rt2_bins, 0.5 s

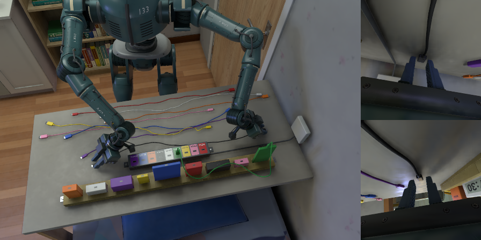R 606 -141 21, 29 -65 -70, 91 40 0, 23. L 457 557 20, -15 69 -71, -98 -21 0, 23. Base. Camera 1057 194 1052, -53 1 -85, 1 100 0

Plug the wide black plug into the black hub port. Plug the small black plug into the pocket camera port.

0 128 128 125 124 125 128 255 128 128 125 129 129 126 254 128 128 128
